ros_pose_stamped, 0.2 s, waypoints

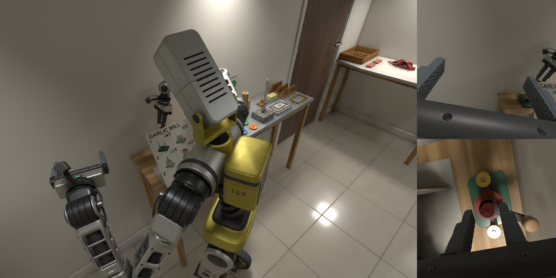R 508 -319 197, 14 27 -95, 89 -45 0, 35. L 396 219 439, 79 -62 -7, -62 -78 -8, 110. Base. Camera -168 489 898, 33 -70 -63, -91 -41 -3
right_pose: {position: {x: 0.5082, y: -0.3185, z: 0.1974}, orientation: {x: -0.842, y: -0.517, z: -0.133, w: 0.080}}
right_gripper: {position: 0.0346}
left_pose: {position: {x: 0.3959, y: 0.2188, z: 0.4389}, orientation: {x: 0.681, y: -0.267, z: 0.654, w: 0.196}}
left_gripper: {position: 0.1100}
base: {forward: 0.0000, left: 0.0000, turn_left: 0.000}

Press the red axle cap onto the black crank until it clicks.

right_pose: {position: {x: 0.4991, y: -0.3226, z: 0.2374}, orientation: {x: -0.842, y: -0.517, z: -0.130, w: 0.079}}
right_gripper: {position: 0.0686}
left_pose: {position: {x: 0.3950, y: 0.2189, z: 0.4391}, orientation: {x: 0.682, y: -0.262, z: 0.655, w: 0.190}}
